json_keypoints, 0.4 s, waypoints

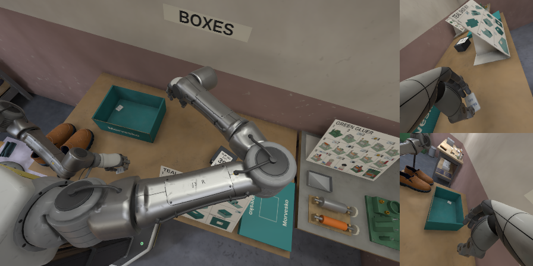R 559 -294 406, 0 0 -100, 50 87 0, 46, tips 13 19 134, 25 82 136, 6 82 136, -12 82 131. L 274 -67 108, 0 0 -100, -53 84 0, 30, tips 15 -27 134, 25 -73 135, 7 -74 135, -11 -69 131. Base. Camera 97 -447 1062, 46 3 -89, 23 -97 9
{"right": {"points": [558.7, -294.3, 525.7, 542.1, -322.9, 405.7, 575.1, -265.6, 405.7], "thumb": [13.5, 19.5, 134.1], "index": [24.7, 81.9, 135.8], "middle": [6.2, 81.6, 135.6], "ring": [-11.5, 82.3, 131.2]}, "left": {"points": [273.6, -67.0, 227.8, 260.5, -46.1, 107.7, 287.5, -88.7, 107.9], "thumb": [14.6, -26.6, 134.1], "index": [24.8, -72.6, 134.7], "middle": [6.6, -73.8, 135.2], "ring": [-11.2, -69.5, 131.2]}, "base": [0.0, 0.0, 0.000]}

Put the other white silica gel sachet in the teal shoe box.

{"right": {"points": [557.7, -293.7, 526.4, 541.2, -322.3, 406.4, 574.2, -265.0, 406.4], "thumb": [13.3, 19.4, 134.2], "index": [24.6, 82.0, 135.8], "middle": [6.2, 81.7, 135.8], "ring": [-11.5, 81.6, 131.2]}, "left": {"points": [307.0, -73.5, 309.2, 298.7, -58.3, 189.2, 317.4, -87.6, 189.2], "thumb": [15.7, -35.8, 132.1], "index": [23.9, -67.6, 133.8], "middle": [6.7, -68.6, 134.6], "ring": [-11.2, -66.1, 131.2]}, "base": [0.0, 0.1, 0.000]}
